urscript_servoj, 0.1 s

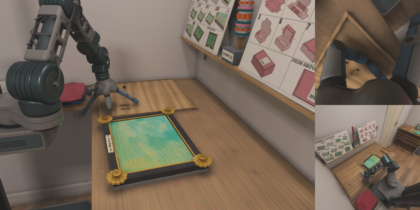R joints 50 -114 34 111 8 31 -30, 375 201 -5, 14 0 -99, 1 100 0, 9, tips 0 -14 127, 124 0 138, 0 15 127, -124 0 138. Torso joints 559. Base. Camera 341 -844 520, 21 87 -44, 97 -23 1
servoj([0.8680, -1.9825, 0.5979, 1.9346, 0.1423, 0.5431, -0.5281])
rq_move(240)
set_thumb([0.000, -0.014, 0.127])
set_index([0.124, 0.000, 0.138])
set_middle([0.000, 0.015, 0.127])
set_ring([-0.124, 0.000, 0.138])
set_torso([0.559])
set_base([0.000, 0.000, 0.0000])

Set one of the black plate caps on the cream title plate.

rq_move(244)
set_thumb([0.000, -0.013, 0.126])
set_index([0.117, 0.000, 0.144])
set_middle([0.000, 0.013, 0.124])
set_ring([-0.116, 0.000, 0.145])
set_base([0.000, 0.000, -0.0001])
